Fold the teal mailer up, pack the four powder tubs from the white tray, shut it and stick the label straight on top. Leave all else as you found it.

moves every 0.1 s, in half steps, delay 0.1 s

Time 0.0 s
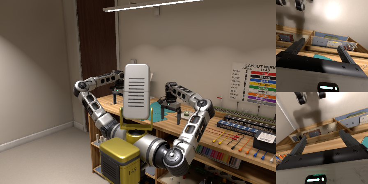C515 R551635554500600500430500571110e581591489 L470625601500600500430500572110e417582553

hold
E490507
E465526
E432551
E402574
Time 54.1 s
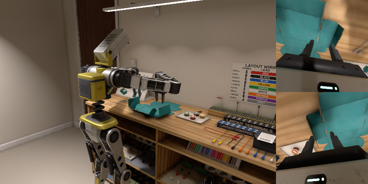C515 R549635658502599510431494572053e558585581 L502635707510599502431506572053e426580722

R593502550501500501500 L554500590500500497500e533496488
R589506551503500500508 L554506587500500497507
R569534542 L544534568
R547566530501500499506 L534566545501500499507
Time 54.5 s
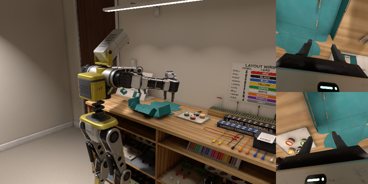C515 R567638668501599511431493572066e557586590 L512638724511599501431507572065e434581718

R519592518 L521590519501500499500
R501596510 L508596500
R494564503 L500564494
R497524500 L500524497
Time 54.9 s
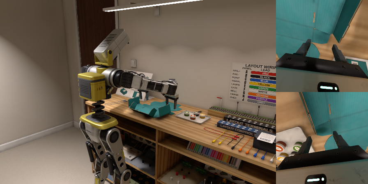C515 R569654670501599511431493572072e554592594 L515654726511599501431507572072e438588715

hold
hold
R501528510500500500504 L511528500500500500504
R502552520e488516531 L518554502
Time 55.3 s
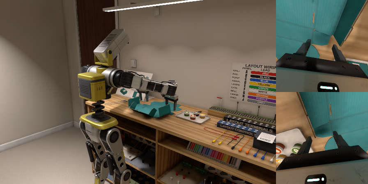C515 R569657671502599511431493572076e553594595 L516657727512599501431507572076e439591714

R499552517497500500500 L514554500500498503500
R501534507497500497500 L506536503503498503500
R500522500 L500522500
R499514501 L501514499
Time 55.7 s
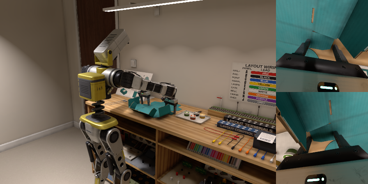C515 R569666673502599510431495572075e551597599 L518666727510599502430505571076e444595710

R494508505 L506508495
R490508510 L510508490
R485508514 L513508485e509496495
R482506516 L518506481
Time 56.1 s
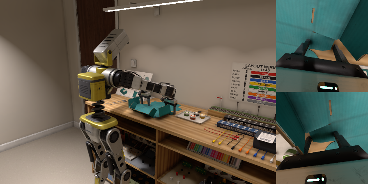C515 R569666674504600509431496572077e551597600 L518666727509600504430503571077e445595709

R485504514 L515504484
R488502511501500501500 L513500485497502497500
R488496511 L513496485499502499500
R487490512500498500500 L513490485500502500500
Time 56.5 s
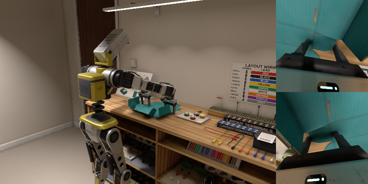C515 R568666675505600508431497572077e550597601 L519666726508600504430503571078e446594709

R487480512500498500500 L513480485500502500500
R484472515 L513472482
R480466519503500503500 L518466478
R480464519 L518464478
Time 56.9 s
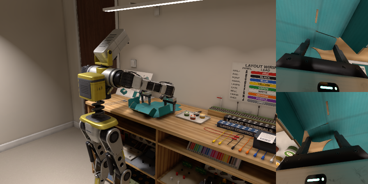C515 R568661675507600506431500573078e551595602 L520661725506600506430500571079e447591709

R493472507505498506500 L507472490
R509486489507498507500 L488488508495500494500
R523506475507500507500 L475506523493500493500
R526520473507502507500 L472520529493500493500
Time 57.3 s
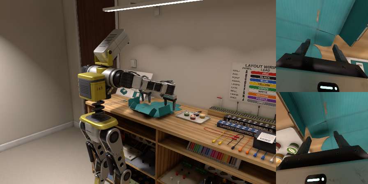C515 R569657674504600508430497572076e552593600 L518657726508600504430503572076e445590711

R513536485504500504500 L487536515493500496500
R500544500 L501544499
R485532516 L516532482500500500500
R478514523e492500521 L522514477
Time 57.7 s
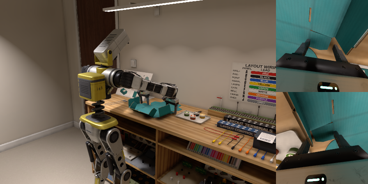C515 R570665673501599511431493572076e551598598 L517665727511599501431507572076e443595711

R478496523 L521494478
R487486515 L513486485
R487488512 L512488486
hold
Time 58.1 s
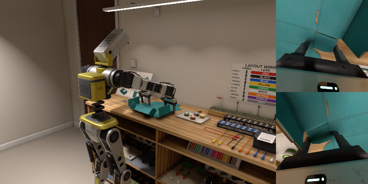C515 R568663675502600510431495572078e551596600 L519663725510599502430505571078e445594709

R488500511
hold
R488498511 L510498488
R490482510 L513482485
R488466511503498503482 L516464479497500497482
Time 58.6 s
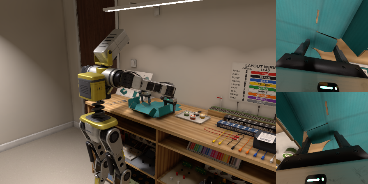C515 R568662675502600509431495572077e551595600 L520662725510600502430505571078e445593710

R487460515 L518460475e504476504
R481466521503498503466 L521466472497500497477
R479476522 L519476479
R481484518501500501460 L519484482
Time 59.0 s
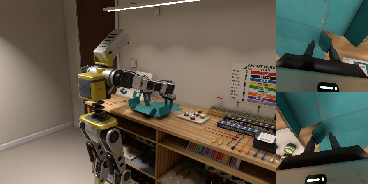C515 R565655678502599510430494571044e552593601 L523655721511599502430506571044e446589710

R494488505501500501460 L512490489499500499500
R504494496500500500486 L507496493497500497500
R507498493500500500500 L516498485492500491500
L529500470484500485480
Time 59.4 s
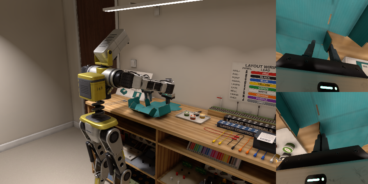C515 R564653679501599511430493571002e552592602 L526653718514599499430511571044e448589709

L532508464482500484500
L531516469486500485500
L525524474488500487500
R499500501500500500512 L519532479488500487500
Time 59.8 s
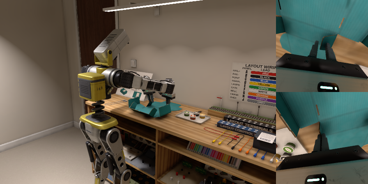C515 R564653679501599511430493571002e552592602 L533656711524596488432526569024e449593707

L513540485490500490500
R496500504501500501500 L509542492495500494500
R481500521510500507500 L504528496497500497497
R462502538516500515510
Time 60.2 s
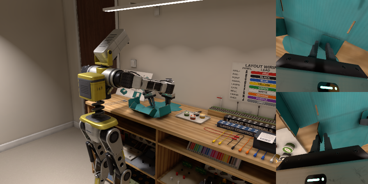C515 R562653681499599514431489571014e551593602 L535663709529594483434533567021e449598704

R462510541516500518500
R469518534514500515500
R475524526514500512500
R481532521514500512500
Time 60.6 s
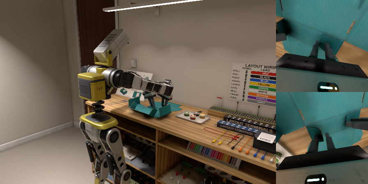C515 R556655687489597523432476569024e550596604 L535663709530594483434533567021e449598704

R488540514510500510500
R493540510504500504497 L500504500501500501500
R499504501499500499497e501494504 L497484503504500504500
R507466493493500493505 L493460507508500509505
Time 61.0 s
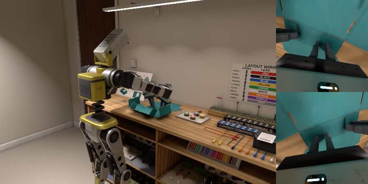C515 R553662690484595528434469568021e548600604 L535662709528595484433531568021e449597705

R516452485489500488500 L487452515511500512500
R519462479486500488508 L481460521512500513508
R523474475485500490500 L475474526512500513500e495468513
R528484471482498492506 L472484529512500513506
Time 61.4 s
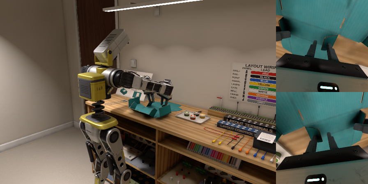C515 R557653686492598519431481570034e550594604 L531653713519598493431519570034e449590707

R532494467482498498500 L468494533510500510500
R532502470481498504491 L469496531507500507500
R526508484480498505500 L479474522504500504500
R518508502480498508489 L493446507
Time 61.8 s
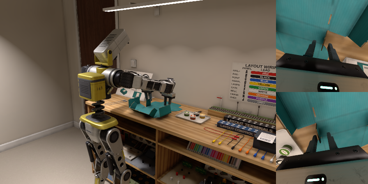C515 R563653680492599507431489571031e550592606 L525652719514599498430511570040e447589710

R514508506480498508500 L499438501
R511506506483498508500 L500446500
R510504505484500507500 L501456499
L500474497
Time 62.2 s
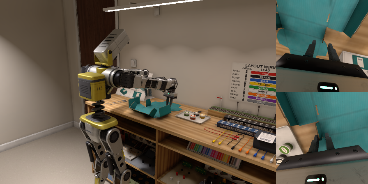C515 R566655682486599493430495571022e542590620 L525639719514599498430511571040e445583712

hold
R503502497 L500500500
R501502499500500500478
hold
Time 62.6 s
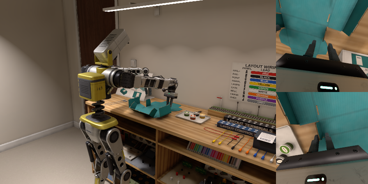C515 R566655681485598490430496571017e537589626 L525637719514599498430511571040e445582712

hold
hold
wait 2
L489496494501516501507
R501500501500500497500 L478492488501532501513
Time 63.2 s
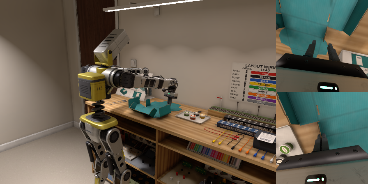C515 R566655681485598490430496571002e536589627 L524637719513599498431511571040e445582712

R499496501502500490500 L475492488501534501500
R494494500504500480500 L478494488501530501500e484492512
R490492495506502478500 L479494487500528503507
R488490492511502473500 L478492488500530503500
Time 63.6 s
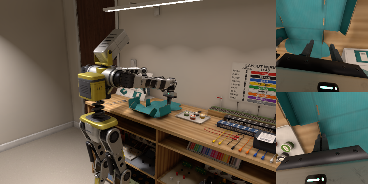C515 R566654682495600492430502571002e544590618 L519636716512599497450509586060e441581715

R485490492517502471500 L475492485501534501506
R483490491519502468500e536494439 L474492486501536501500
R483490491519502468500 L472494485500538503507
R482492489519502468500 L475496485500538503500
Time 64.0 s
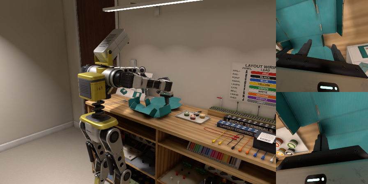C515 R563651679517599503433509574002e551589605 L514634713509599495473508596073e436580717

R482492489522502468500 L477496484500538503507
R482494489522504468500 L477498484500538503500
R482496489521504467500 L478500482503538503506e491490505
R483500488519504468500 L481504482503538503500
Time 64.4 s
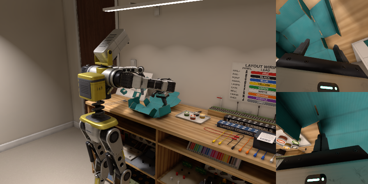C515 R559650677539590517437513577002e554590598 L509634709505600493502507600086e434580719

R485500487522504471500 L481504482500538503506
R485500487525504471500 L481508480500536503500
R485502487524504470500 L484510480501536501506
R486504488522504471500e494518500 L485512478500538503500
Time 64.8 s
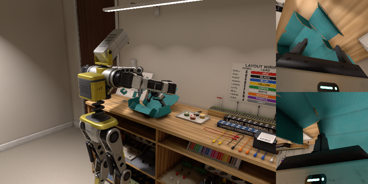C515 R555649674558575530442513581002e554594594 L505635705502600493529506595098e432580719

R486504488524504473500 L488514478500538503506
R486506488524504473500 L489516477503538503500
R485508490522504474500 L489516477503538503506
R489506494513502485500 L489516480500538503500
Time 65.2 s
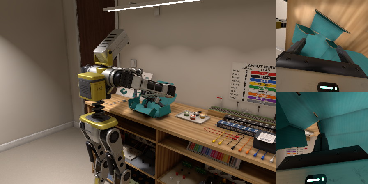C515 R552650672573555540447509584002e552599594 L502638701498600494555506583110e433581719

L491514481500536503500
L493508487501522501500
hold
hold
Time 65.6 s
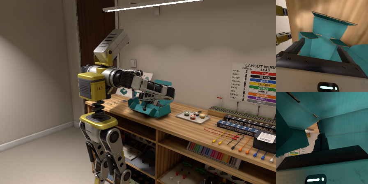C515 R551650671576551542448508585002e552600594 L500640697495600496571506570110e433582719

R501502499500502500500
hold
hold
L497518500
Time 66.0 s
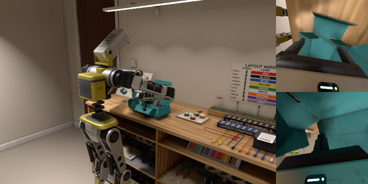C515 R551650671576551541448508585002e552600594 L500640697495600496571506570110e433582719

R500502500500500500500 L494534500499502501500
L494534500497502503500
L499524501497500503500
L500516500497500503500
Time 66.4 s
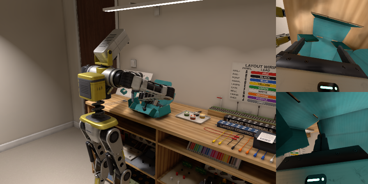C515 R551650671576551541448508585002e552600594 L499646697494600494571508569110e433585718

L500512500497500503500
R501502501
hold
hold
R501502501500500500524
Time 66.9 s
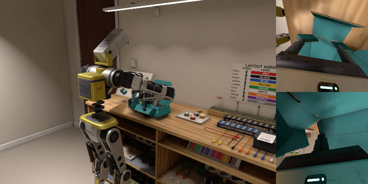C515 R551650671576550541448509585002e552600594 L500646697494600494571508570109e433586718

hold
hold
hold
R490488490498494507508 L497512500
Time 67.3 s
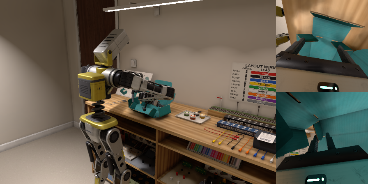C515 R551650671576550541448509585026e551600594 L500646697495600494571508570109e433586718

R473468468497482517500e523466451
R469458458496478525508e531450430
R477460461495482532500
R490462469493488537509 L499512501
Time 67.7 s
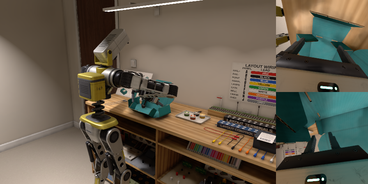C515 R545643663560563548437501577042e556592582 L500646697495600494571508570110e433586718

R497460470493490539500 L500514503496500507500
R500460470493490539509 L503516506496500507489
R500460470492490538500 L504520507
R500464470492490538509 L505522506497500503483
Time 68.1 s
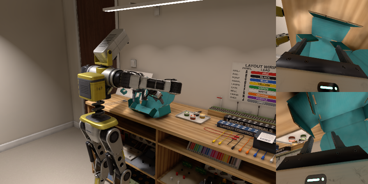C515 R545634656536580548433486573060e558582566 L501646698494600493571509570097e434586718

R501470472493490539500 L504524507
R505482476497490538510 L501522504500502503492
R512498483507490537500 L503524506503500500500
R520516489514492536510 L501524504504500499491
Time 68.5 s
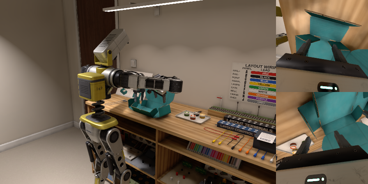C515 R545630651509586550434468568079e556578553 L502647700495600494572508569071e435586717

R527530491519494535500 L501528504e501502499
R530536494520494533510 L500528503501500499487
R530538494520494533500 L500534503503500497500
R528538495520494533510 L499534501503500497486
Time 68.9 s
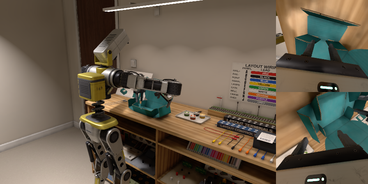C515 R551636649485578561442443558099e552580545 L503649700498600496572504570046e434586718

R524538497520494533500 L499540501504500499500
R515548502522496532500 L499534501504500499482
R502568511526496531500 L496536501
R486562524523498522500 L497524500
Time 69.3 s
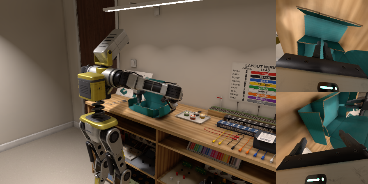C515 R555647649466560572457422545109e552588547 L503652701500600499572501570011e434587718

R470534536
R468508536e506506521
R484500521
hold
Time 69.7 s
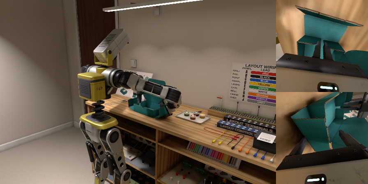C515 R549651655464555575460418541109e552591551 L503652701500600499572501570010e434587718

hold
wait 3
R501502501
R503504503
hold
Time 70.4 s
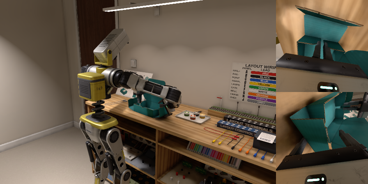C515 R550652655464555575460418541109e553591551 L503652701500600499572501570010e434587718

hold
hold
R498492504
R496484507
R493478510
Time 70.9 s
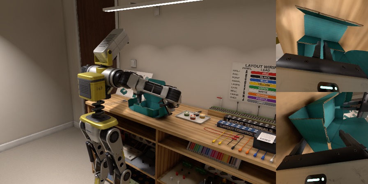C515 R549650656464555575460418541109e553591551 L503652701500600499572501570010e434587718

R490476512
R487476518
R484478521
R481484523499500501500
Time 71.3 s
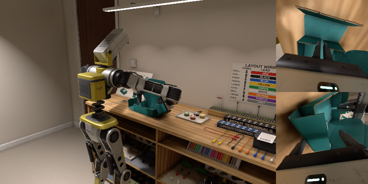C515 R546645659464556575460418541109e553589552 L503652701500600499572501570010e434587718

R481490523497500500500
R482498522497500497500
R484504521497500497493
R484512518493500496500
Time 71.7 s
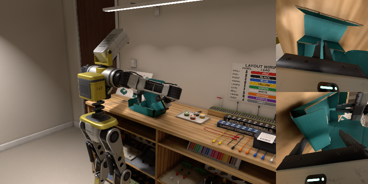C515 R543644663465558574458420543103e555588555 L503652701500600499572501570010e434587718

R487520515492500494481
R494522508493500493500
R504522499493500493482
R507520496490500493500e505488512
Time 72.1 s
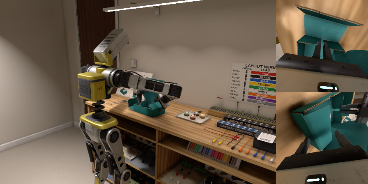C515 R542648664469564570454425548066e556587558 L503652701500600499572501570010e434587718

R504520496489498491484e507484513
R503518497485498487500
R501518499479500481491
R501514501477502478500
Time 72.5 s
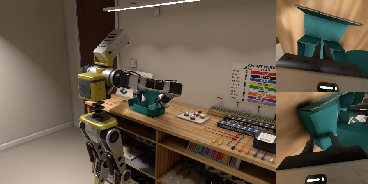C515 R542651662476574562446436555041e557583562 L504652701500600499572501570010e434587718

R501514501478502479494
R503514500480502478500
R501514501480500478496
R500516503481502477500
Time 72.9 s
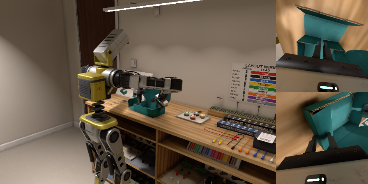C515 R543653662488585552439453563033e558580567 L504652701500600499572500570010e434587718

R500518503484504474500
R501520501485504473500
R501520501488504473497
R501520501488504473500e499502542
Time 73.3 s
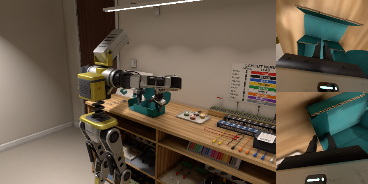C515 R543656662510591541433476570030e559579577 L504652701500600499572500570010e434587718

R500520503490502474500e497504544
R500520503491502473500e496510542
R500520503492500474500e494512541
R504514499495500477500
